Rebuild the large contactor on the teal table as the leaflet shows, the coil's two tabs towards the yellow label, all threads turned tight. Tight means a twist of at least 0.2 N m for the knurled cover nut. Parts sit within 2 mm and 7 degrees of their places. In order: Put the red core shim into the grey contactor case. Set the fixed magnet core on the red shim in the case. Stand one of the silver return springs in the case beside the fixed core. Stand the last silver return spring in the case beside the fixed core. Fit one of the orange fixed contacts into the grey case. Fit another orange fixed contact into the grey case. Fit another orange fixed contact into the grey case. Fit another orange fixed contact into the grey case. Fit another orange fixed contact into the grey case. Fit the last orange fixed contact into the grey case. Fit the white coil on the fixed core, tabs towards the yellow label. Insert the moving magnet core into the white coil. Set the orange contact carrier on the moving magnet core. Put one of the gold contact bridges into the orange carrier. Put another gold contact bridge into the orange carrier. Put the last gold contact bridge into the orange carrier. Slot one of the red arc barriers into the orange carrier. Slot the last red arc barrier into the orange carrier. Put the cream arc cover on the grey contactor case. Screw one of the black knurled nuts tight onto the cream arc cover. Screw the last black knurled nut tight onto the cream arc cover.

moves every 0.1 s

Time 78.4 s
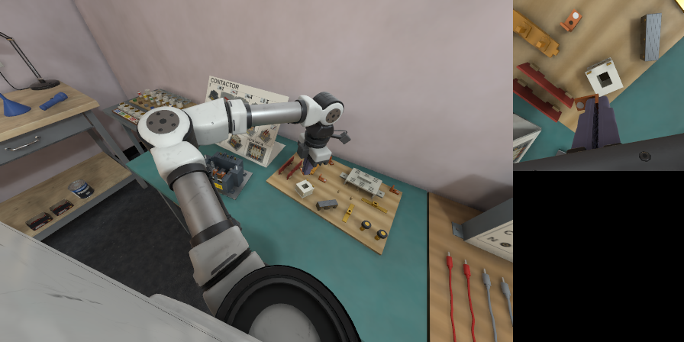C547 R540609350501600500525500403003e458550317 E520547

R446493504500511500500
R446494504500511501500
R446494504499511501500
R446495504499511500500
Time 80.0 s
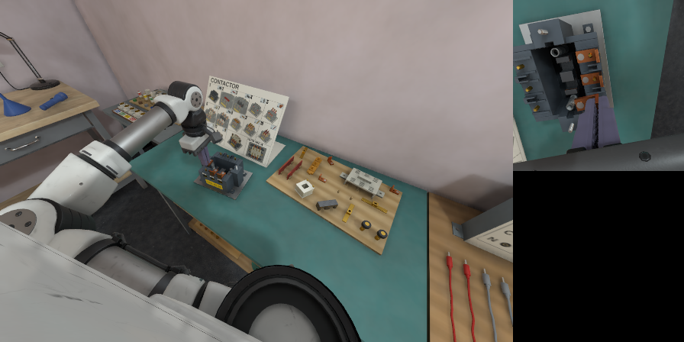C547 R456605357501600500463500407003e421563274 E520547

R484510501500507500500
R492512500
R499510500
R501505500
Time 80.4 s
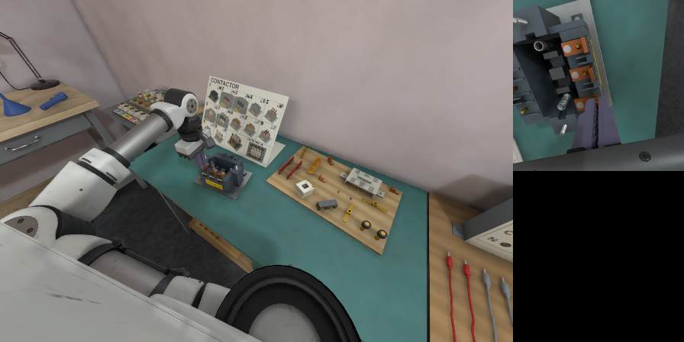C547 R451610357501600500458500409003e420565273 E520547

hold
R500500500
hold
R500501500
R500502499
R500503499501501501500
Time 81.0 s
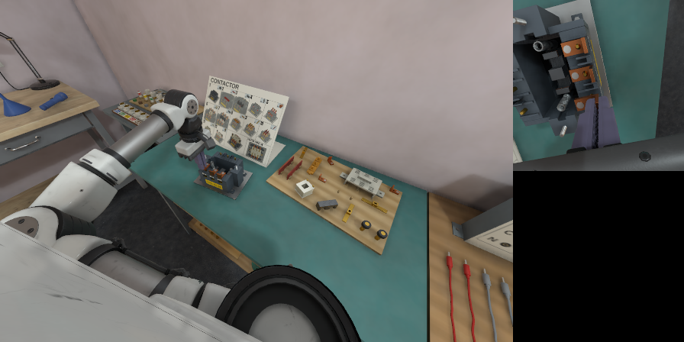C547 R451610357501600500458500409003e420566273 E520547

R500503500
R500502500500500500500
R500502500
R500503500
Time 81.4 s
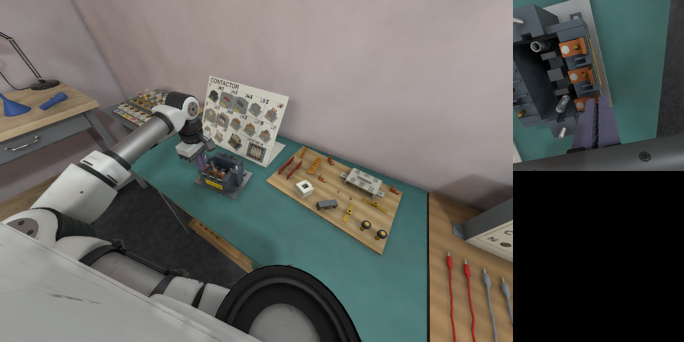C547 R451612357500600500457501410003e420566273 E520547

R500504500
R500504500
R500505500
R500505500
